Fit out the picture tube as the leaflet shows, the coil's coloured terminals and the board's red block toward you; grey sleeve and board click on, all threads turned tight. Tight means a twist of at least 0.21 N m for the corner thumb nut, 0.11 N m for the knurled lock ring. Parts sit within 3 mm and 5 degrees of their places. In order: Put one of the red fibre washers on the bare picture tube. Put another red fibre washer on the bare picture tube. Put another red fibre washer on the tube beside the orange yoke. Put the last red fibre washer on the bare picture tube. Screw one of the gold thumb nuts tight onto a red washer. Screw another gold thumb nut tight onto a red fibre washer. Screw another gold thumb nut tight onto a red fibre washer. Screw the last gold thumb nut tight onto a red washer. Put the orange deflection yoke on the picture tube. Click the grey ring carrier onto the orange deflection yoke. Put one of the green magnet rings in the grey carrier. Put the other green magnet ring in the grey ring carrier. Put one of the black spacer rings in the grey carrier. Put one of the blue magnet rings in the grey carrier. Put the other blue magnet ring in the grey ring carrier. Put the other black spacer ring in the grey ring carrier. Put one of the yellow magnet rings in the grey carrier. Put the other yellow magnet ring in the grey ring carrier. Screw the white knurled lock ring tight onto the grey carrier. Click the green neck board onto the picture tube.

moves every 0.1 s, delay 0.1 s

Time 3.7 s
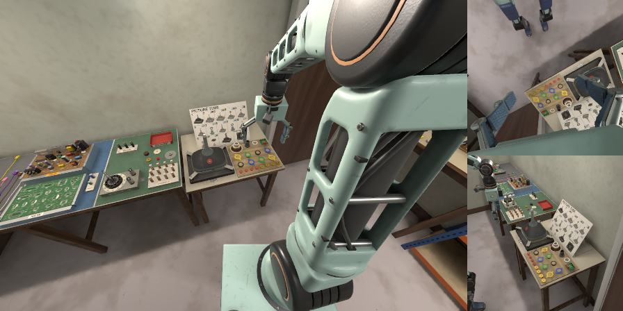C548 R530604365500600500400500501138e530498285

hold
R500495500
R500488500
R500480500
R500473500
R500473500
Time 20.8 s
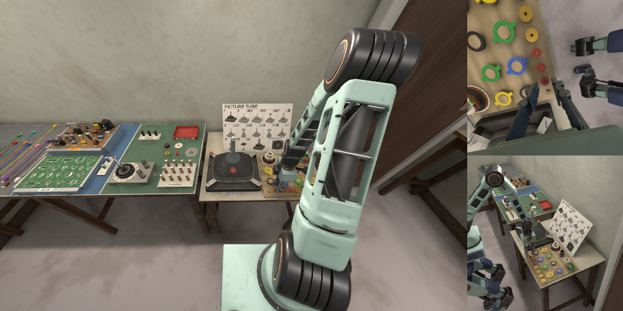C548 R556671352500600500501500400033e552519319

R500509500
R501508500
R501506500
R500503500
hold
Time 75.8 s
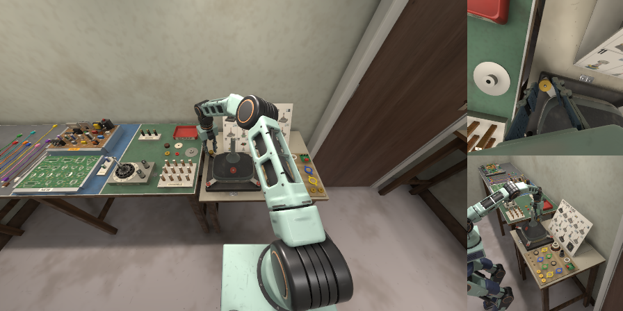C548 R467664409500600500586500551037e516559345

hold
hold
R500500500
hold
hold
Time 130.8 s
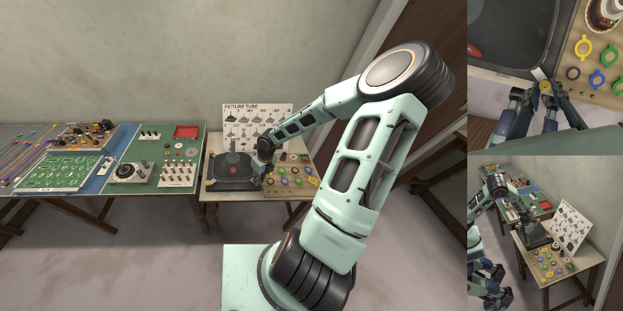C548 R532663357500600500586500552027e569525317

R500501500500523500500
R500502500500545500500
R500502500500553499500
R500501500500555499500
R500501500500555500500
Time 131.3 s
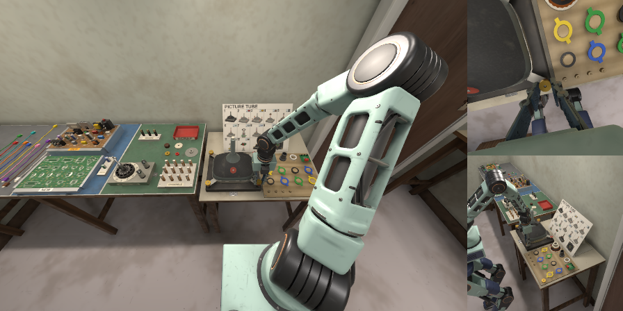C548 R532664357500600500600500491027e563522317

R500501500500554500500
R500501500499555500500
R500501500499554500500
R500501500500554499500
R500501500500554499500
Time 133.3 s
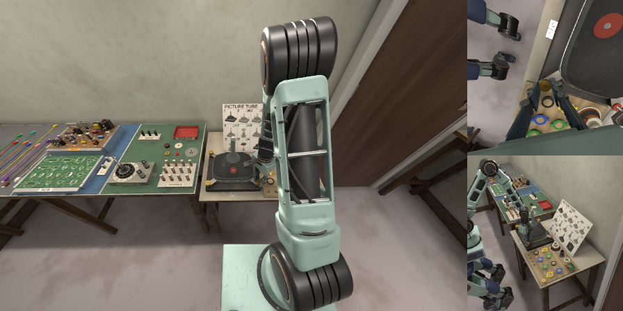C548 R532664357499600500452499588027e522516317

R500501500500553499500
R500501500500553499500
R500501500500554500500
R500501500500555500500
R500501500500554499500
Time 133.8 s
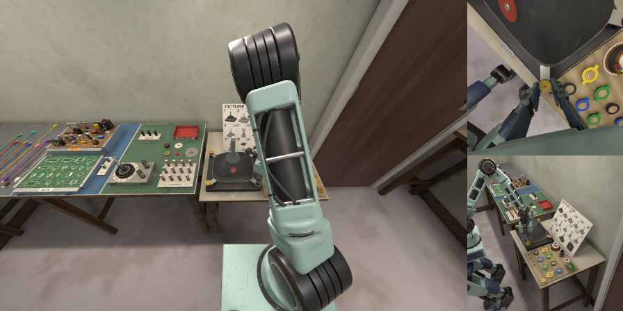C548 R532664357500600501550500587027e511519317

R500501500500553499500
R500501500500554500500
R500501500500553500500
R500501500500550500500
R500501500500531500500
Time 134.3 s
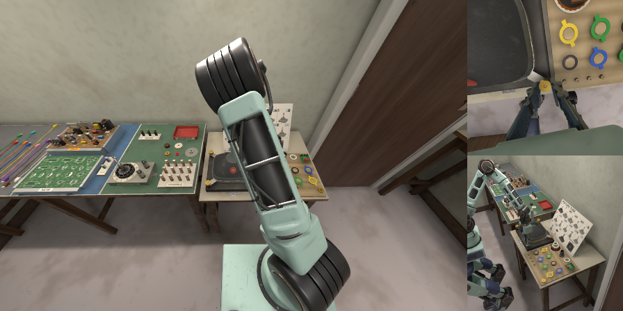C548 R532664357500600500600500503027e499523316

hold
R500501500499501500500
hold
hold
R500501500500500500510
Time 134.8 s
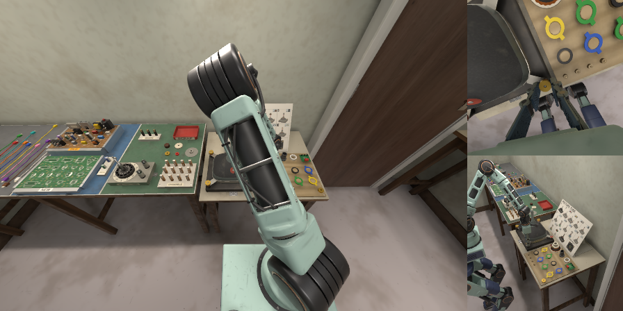C548 R532664357500600500599500485027e496525317

hold
hold
hold
R500500500500496500500
R500500500500478500500
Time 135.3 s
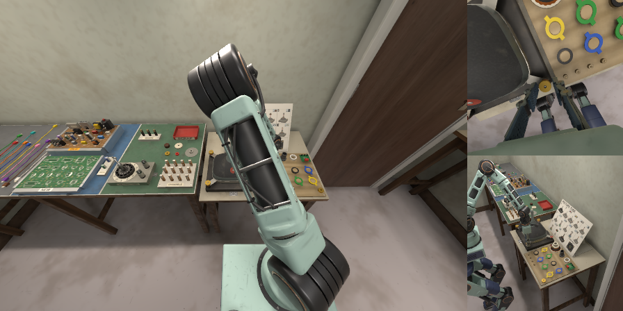C548 R532664357500600500599500485037e496525317

R501500500500459500500e512493500
R501500500500450500500
R500499500500449500500
R500499500500448500500
R500500500500448500500
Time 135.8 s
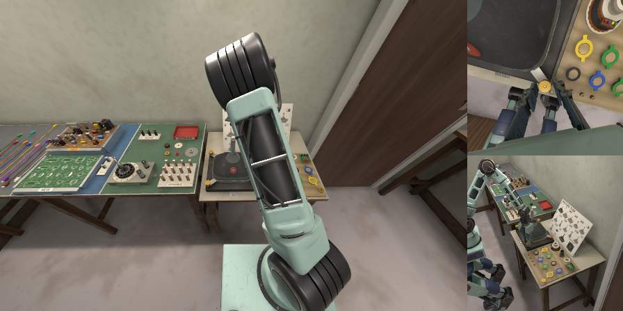C548 R532664357501600500579500561037e503522317

R500500500500448501500
R500500500500449501500
R500500500500449500500
R499499500500449500500
R500499500500449500500
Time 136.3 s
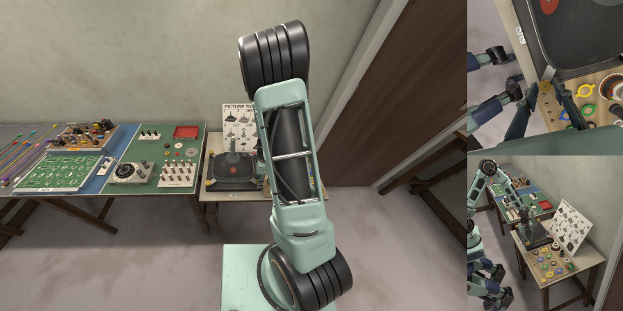C548 R532664357500600500492500600037e514518317

R501500500500449501500
R500500500500448501500
R500500500500449500500
R500500500500449500500
R500500500500449500500
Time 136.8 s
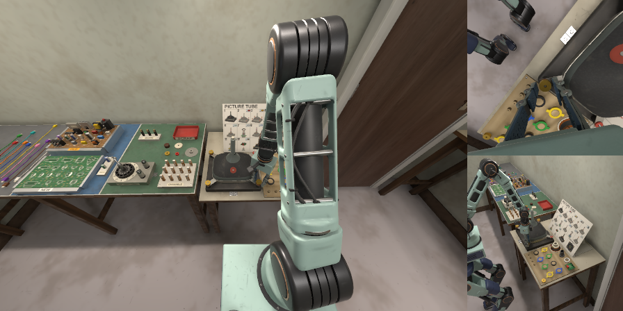C548 R532664357500600501413500549037e525516317

R500500500500449500500
R500500500500449500500
R500499500500449500500
R500499500500449500500
R500500500500449500500
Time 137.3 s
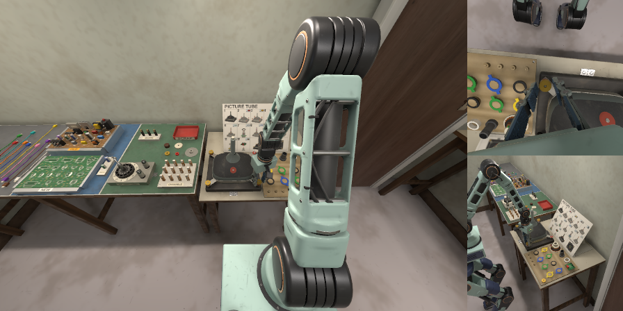C548 R532664357500600501411500455037e534515317

R500501500499449500500
R500500500499449500500
R500500500500448501500
R500500499500449501500
R500500499500449500500
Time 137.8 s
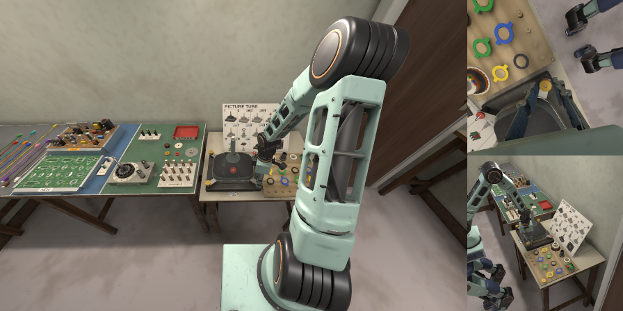C548 R532664357499600500488500401037e544516317

R500500500500449500500
R500500500500449500500
R500500500500449500500
R500500500500449501500
R500500500500449501500
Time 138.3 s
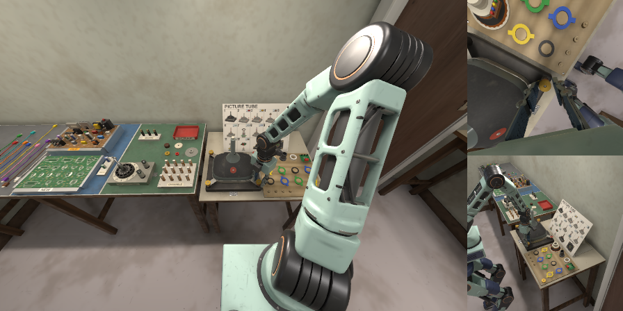C548 R532664357500600500576500435037e554518317

R500500500500452500500
R500500500500470500500
R500500500
hold
hold
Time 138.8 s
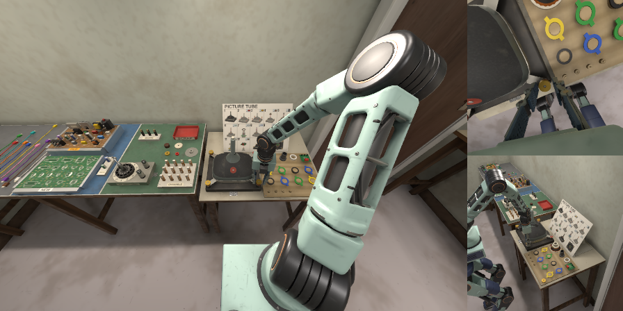C548 R532663357500600500599500485037e562521317

R500500500500500500500
R500500500500500500486
hold
hold
hold
hold
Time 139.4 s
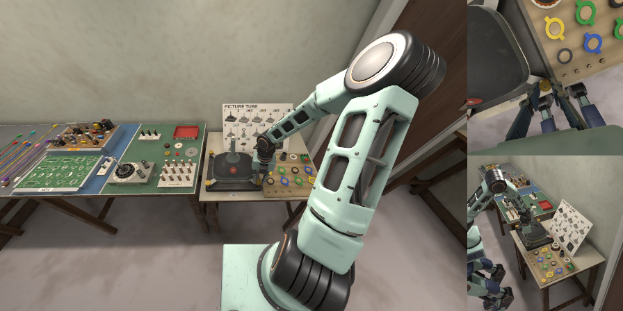C548 R532663357500600500599500485027e562521317

hold
R500500500500504500500
R500500500500522500500
R500500500500541500500
R500500500500550500500
R500500500500552500500
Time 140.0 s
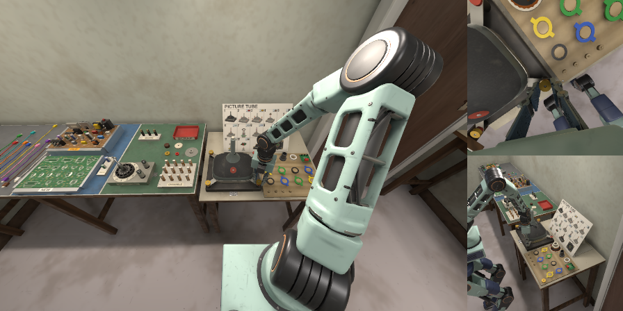C548 R532663357499600500589501454027e559520317

R500500500500551499500
R500500500500551499500
R500500500500551500500
R500500500500551500500
R500500500499551500500
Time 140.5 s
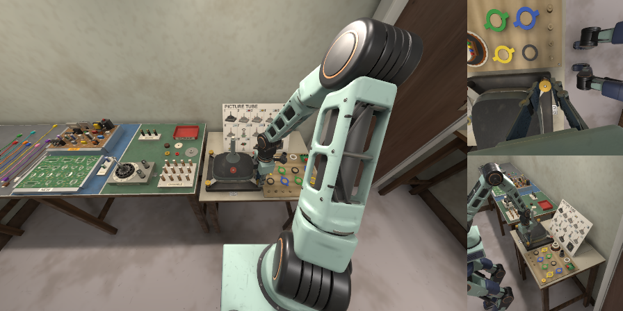C548 R532664357499600500511500401027e548517317

R500500500499551500500
R500500500500552499500
R500500500500552499500
R500500500500551500500
R500500500500551500500
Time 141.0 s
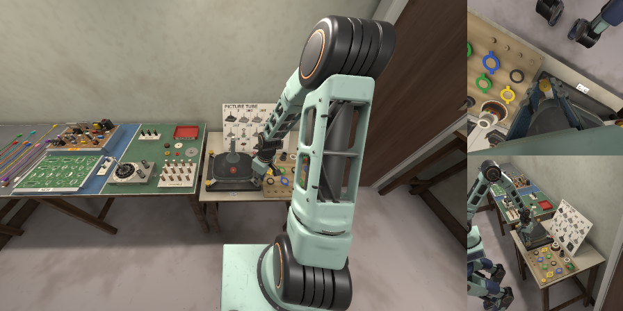C548 R532664357499600500423500436027e538515317

R500500500500550500500
R500500500500552500500
R500500500499552500500
R500500500499551500500
R500500500500550499500
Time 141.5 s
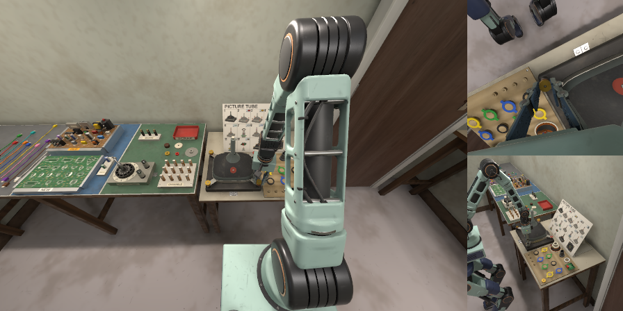C548 R532664357499600500404499528027e529515317

R500500500500551499500
R500500500500551500500e477503500
R500500500500552500500
R500500500500552499500
R501500500500551499500
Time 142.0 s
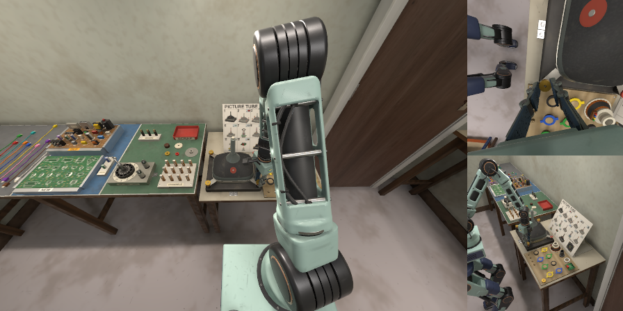C548 R532664357499600500470499595027e518517317

R501500500500551499500
R501500500500551500500
R501500500500551500500
R500500500499551499500
R500500500499551499500
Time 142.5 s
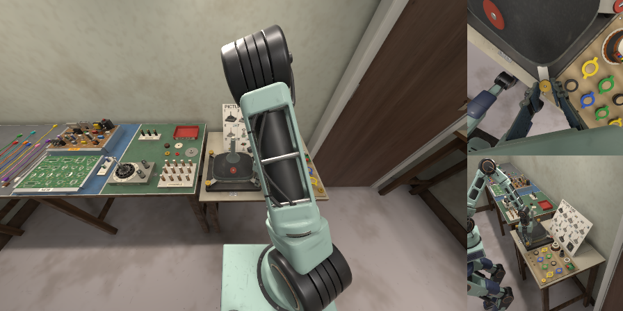C548 R532664357499600501562500578027e507520317

R501500500500552499500
R501500500500552500500
R501500500500548499500
R500500500500530499500
hold
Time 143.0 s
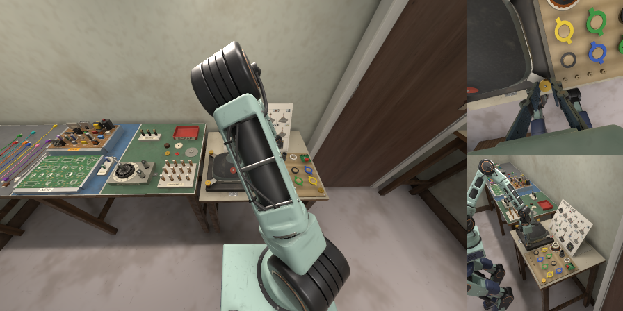C548 R532664357500600500600500494027e496525316

hold
R500500500500500500500
R500500500500500500510
hold
hold
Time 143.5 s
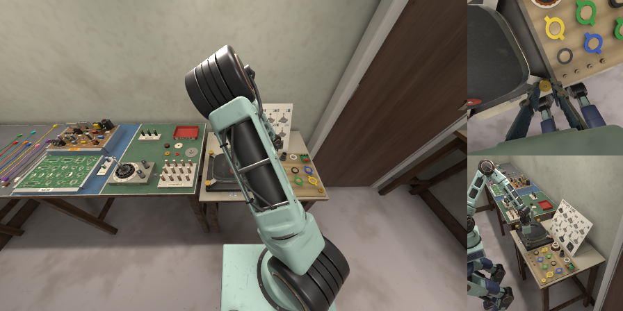C548 R532664357500600500599500485029e495526316

hold
R500500500500496500500
R500500500500478500500
R500500500500459500500
R501500499500451500500
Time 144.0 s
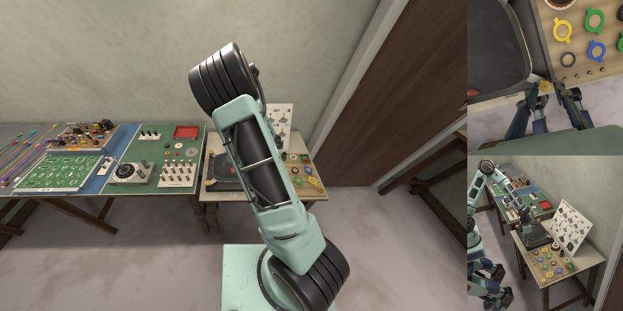C548 R532664357500600500600500508037e497525316

R500500499500449500500
R500499500500449500500
R500499501500448500500
R500500500500448501500
R500500500500449501500
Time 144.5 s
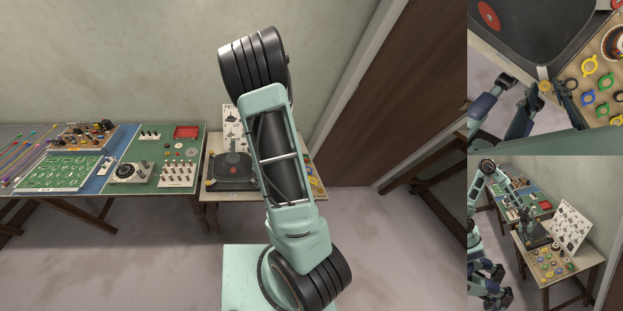C548 R532664357501600500550499587037e507520317

R500500500500448500500
R500500500500448500500
R500500500500448500500
R500500500500449500500
R499499500500449500500
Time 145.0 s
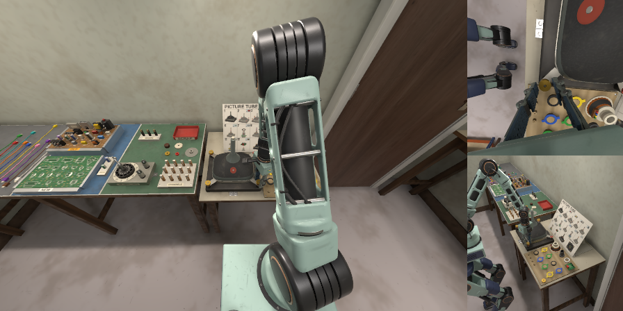C548 R532664357500600501454499589037e519517317

R500500500500449500500
R500500500499449500500
R500500500499448500500
R500500500500449500500
R500500499500450501500
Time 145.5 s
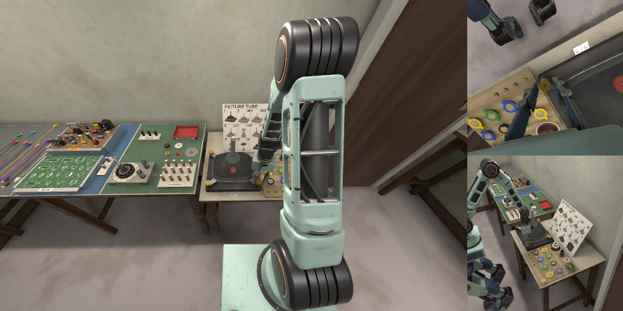C548 R532664357500600500401500511037e528515317

R500500500500449501500
R500500500500448500500
R500500500500449500500
R500500500500449500500
R501500500500448500500
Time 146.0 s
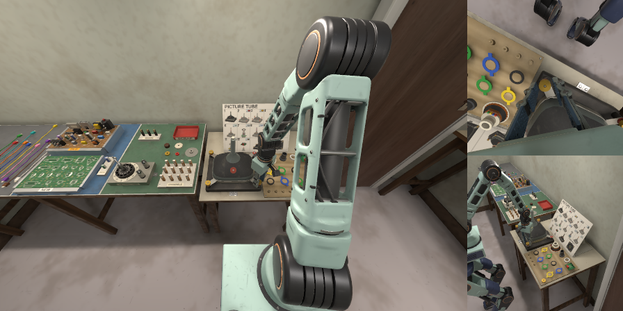C548 R532664357500600500435500424037e538515317

R500500500500449500500
R500500500500449500500
R500500500500449500500
R500500499500450500500
R500500500500450501500
